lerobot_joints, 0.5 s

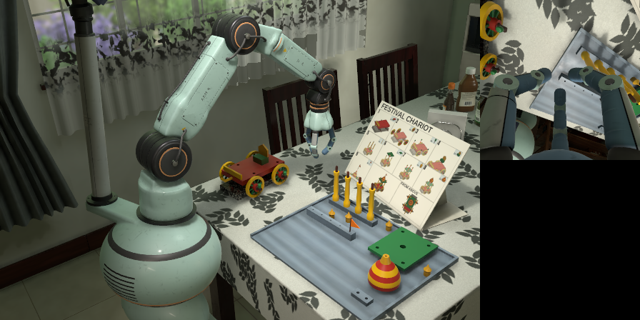R joints 22 31 92 4 51 83, 484 -199 191, -1 1 -100, -31 -95 -1, 27, tips 0 -22 146, 19 11 146, -19 11 146. Torso joints 286. Base. Camera -853 -871 961, 71 53 -47, 57 -82 -6
{"j1.pos": 22.2, "j2.pos": 31.1, "j3.pos": 92.4, "j4.pos": 3.8, "j5.pos": 50.8, "j6.pos": 83.4, "grip.pos": 19, "thumb_x.pos": 0.0, "thumb_y.pos": -21.7, "thumb_z.pos": 146.3, "index_x.pos": 18.5, "index_y.pos": 10.6, "index_z.pos": 146.2, "middle_x.pos": -18.9, "middle_y.pos": 11.1, "middle_z.pos": 146.4, "t1.pos": 286.3, "forward.pos": 0.0, "left.pos": 0.0, "turn_left.pos": 0.0}

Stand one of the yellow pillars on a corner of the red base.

{"j1.pos": 29.0, "j2.pos": 35.8, "j3.pos": 87.1, "j4.pos": 4.2, "j5.pos": 51.5, "j6.pos": 77.3, "grip.pos": 19, "thumb_x.pos": 0.0, "thumb_y.pos": -21.9, "thumb_z.pos": 146.4, "index_x.pos": 18.6, "index_y.pos": 10.6, "index_z.pos": 146.0, "middle_x.pos": -18.9, "middle_y.pos": 11.4, "middle_z.pos": 146.1, "t1.pos": 286.3, "forward.pos": 0.0, "left.pos": 0.0, "turn_left.pos": 0.0}
